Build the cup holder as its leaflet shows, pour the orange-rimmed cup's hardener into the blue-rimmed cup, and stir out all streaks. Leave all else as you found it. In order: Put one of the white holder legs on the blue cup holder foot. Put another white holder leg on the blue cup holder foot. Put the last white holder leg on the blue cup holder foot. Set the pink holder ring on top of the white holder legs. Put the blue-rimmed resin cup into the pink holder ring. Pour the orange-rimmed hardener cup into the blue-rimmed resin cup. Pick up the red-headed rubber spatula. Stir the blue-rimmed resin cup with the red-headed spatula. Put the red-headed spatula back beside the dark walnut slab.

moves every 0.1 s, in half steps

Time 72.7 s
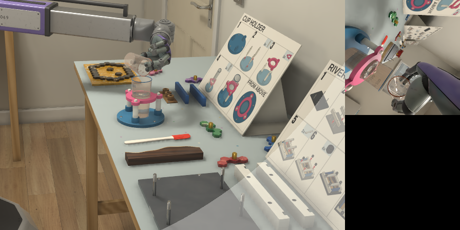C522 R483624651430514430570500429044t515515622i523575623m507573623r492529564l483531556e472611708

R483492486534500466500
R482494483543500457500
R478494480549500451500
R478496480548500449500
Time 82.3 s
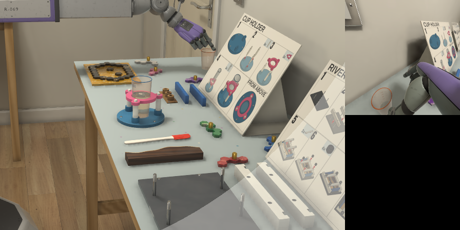C522 R535641770544580542569500427050t515500622i515594621m506536587r491531578l482532570e467603761

R476498379490510512500t500510491i500490492
R477496372489510513500t501511486i501490486
R477496367489510513500t501509488i502491487
R475498368489510513500t501509492i502491492
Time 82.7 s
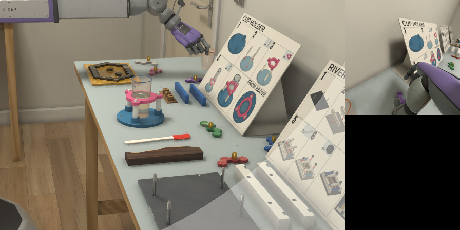C522 R531641745540585533564500423030t516514610i516580609m506536587r491531578l482532570e465600745

R476498370489510513500t501509495i501490497
R477498372490510515500t501510496i501491499
R478498369490512515500t500504498
R477498369490512512500t500503499
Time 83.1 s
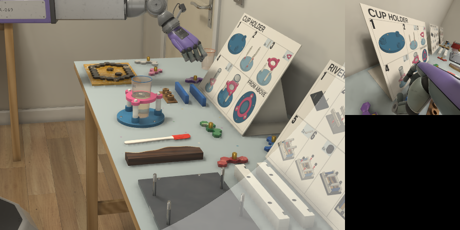C522 R527641723535590526559500419015t517524604i517570606m506536587r491531578l482532570e465598727

R475498368490510512500t500500499i500498499
R475498368490510512500t500503499i500495498m500499498r500500498l501500499
R476498370491510514500t500501500i499500500m500501500r500501500l501500501
R476498370491510514500t500501500i500499500m500501500r499500500
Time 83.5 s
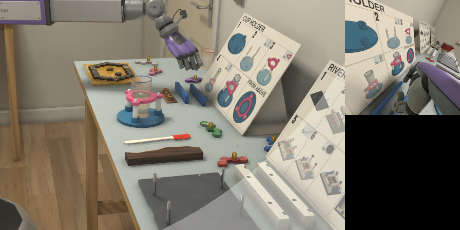C522 R522642693528595517553500415010t517526603i518567605m506536586r491531577l482532569e465596709

R473500369490508512500i500502501m500501501r500500501
R470500368492508511500m500500501
R468502372492510511500
R466504373493510513500r500500499
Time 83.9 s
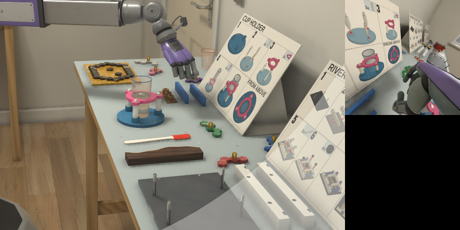C522 R517642668521597511548500412011t517526603i518568605m506537587r491532579l482532571e465595691

R461506373493510513500
R456510376493508513500
R448512378492508511500
R442516384494508510500
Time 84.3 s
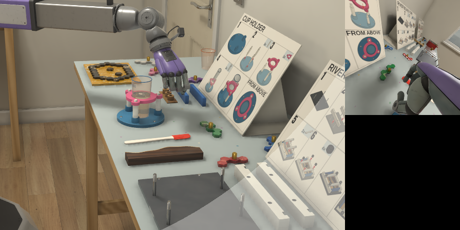C522 R510644646514599507543500410011t517526603i518568606m506537587r491532579l482532570e463596672

R433520388494508510500
R425524395495508512500
R418528399495508512500
R417530408494508510500
